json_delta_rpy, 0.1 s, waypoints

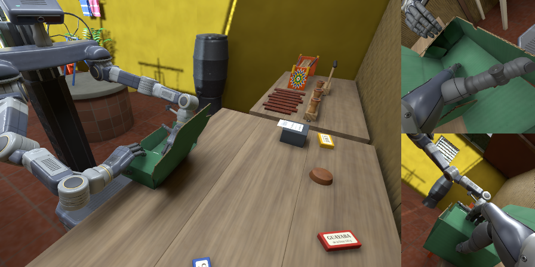R 600 -111 865, -7 68 -73, -7 73 68, 64, tips 15 3 126, 21 80 126, 4 84 125, -12 79 122, -27 80 109. L 648 95 786, 3 17 -98, 8 98 17, 96, tips 122 -1 31, 27 -144 96, 4 -156 99, -18 -145 97, -39 -123 85. Base. Camera 1078 -469 1334, -41 74 -53, 87 49 1

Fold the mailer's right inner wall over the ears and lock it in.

{"right": {"position": {"x": 0.9, "y": 0.6, "z": -8.9}, "rotation": {"roll": -9.3, "pitch": -0.6, "yaw": 0.1}, "grip": 0.61, "thumb": {"thumb_x": 0.0, "thumb_y": 1.1, "thumb_z": 0.4}, "index": {"index_x": 0.0, "index_y": -3.5, "index_z": 0.0}, "middle": {"middle_x": 0.1, "middle_y": -1.6, "middle_z": -0.2}, "ring": {"ring_x": 0.0, "ring_y": 1.5, "ring_z": 0.0}, "little": {"little_x": 0.0, "little_y": 2.5, "little_z": 0.0}}, "left": {"position": {"x": -0.6, "y": 3.9, "z": -10.2}, "rotation": {"roll": 4.0, "pitch": 0.2, "yaw": 0.9}, "thumb": {"thumb_x": -0.1, "thumb_y": 0.1, "thumb_z": -0.8}, "index": {"index_x": 0.2, "index_y": -0.5, "index_z": -0.5}, "middle": {"middle_x": -3.5, "middle_y": 15.1, "middle_z": 15.1}, "ring": {"ring_x": 0.2, "ring_y": -0.8, "ring_z": -0.7}}, "base": {"forward": 0.4, "left": 0.6, "turn_left": 0.0}}
